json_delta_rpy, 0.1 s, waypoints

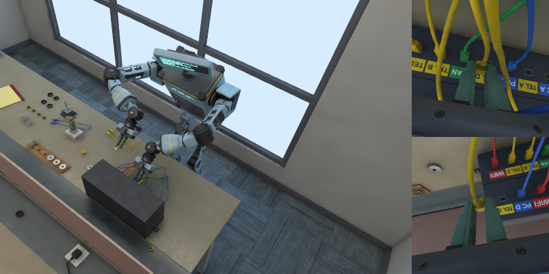R 622 -103 183, 72 0 -70, -1 100 0, 13. L 686 83 80, 71 -1 -70, 1 100 0, 13. Base. Camera 1414 835 1568, -62 -31 -72, -55 82 12

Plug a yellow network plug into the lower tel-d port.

{"right": {"position": {"x": 0.0, "y": 0.5, "z": -0.6}, "rotation": {"roll": 0.0, "pitch": 0.1, "yaw": 0.1}, "grip": 0.00}, "left": {"position": {"x": -0.1, "y": 14.4, "z": -26.0}, "grip": 0.00}, "base": {"forward": 0.0, "left": -0.4, "turn_left": 0.0}}
